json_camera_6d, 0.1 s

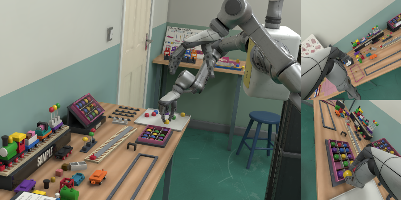R 84 99 2255, -9 96 28, -84 9 -54, 9, tips 16 32 134, 17 67 136, 7 48 70, -10 46 62. L 133 -89 1387, -8 96 28, 99 12 -11, 104, tips 9 10 133, 25 -112 135, 6 -113 135, -11 -113 131. Base. Camera 802, 8 -96 -28
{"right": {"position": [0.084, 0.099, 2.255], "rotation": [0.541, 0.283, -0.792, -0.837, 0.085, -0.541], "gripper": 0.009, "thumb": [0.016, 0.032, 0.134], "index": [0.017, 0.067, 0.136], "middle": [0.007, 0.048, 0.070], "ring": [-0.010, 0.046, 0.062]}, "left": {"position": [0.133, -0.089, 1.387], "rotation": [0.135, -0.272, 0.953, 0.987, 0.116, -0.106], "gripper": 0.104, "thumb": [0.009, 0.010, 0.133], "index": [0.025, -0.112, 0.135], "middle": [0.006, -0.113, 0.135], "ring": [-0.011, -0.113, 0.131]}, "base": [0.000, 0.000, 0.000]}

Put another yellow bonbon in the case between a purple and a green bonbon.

{"right": {"position": [0.073, 0.119, 2.216], "rotation": [0.522, 0.283, -0.804, -0.849, 0.081, -0.522], "gripper": 0.000, "thumb": [0.016, 0.040, 0.132], "index": [0.017, 0.059, 0.134], "middle": [0.007, 0.047, 0.070], "ring": [-0.010, 0.046, 0.062]}, "left": {"position": [0.133, -0.089, 1.386], "rotation": [0.135, -0.272, 0.953, 0.987, 0.118, -0.106], "gripper": 0.104, "thumb": [0.009, 0.010, 0.133], "index": [0.025, -0.112, 0.135], "middle": [0.006, -0.113, 0.135], "ring": [-0.011, -0.113, 0.131]}, "base": [0.000, 0.000, 0.000]}
